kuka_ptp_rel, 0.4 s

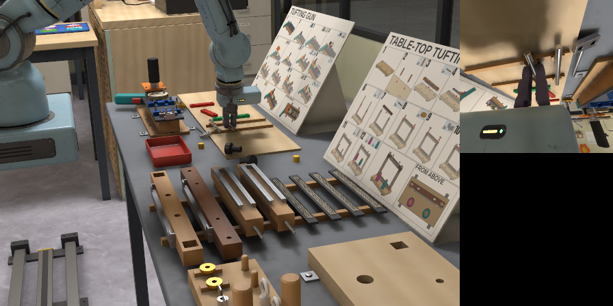R joints 14 55 23 107 -24 25 -80, 555 62 777, 0 21 -98, -100 1 0, 7. Torso joints 521. Base. Camera 177 -1373 1218, 24 91 -33, 96 -27 -4

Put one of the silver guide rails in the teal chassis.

PTP_REL {A1 0.37, A2 -1.57, A3 0.68, A4 0.49, A5 0.05, A6 1.27, A7 -0.26}
GRIP(0.5)
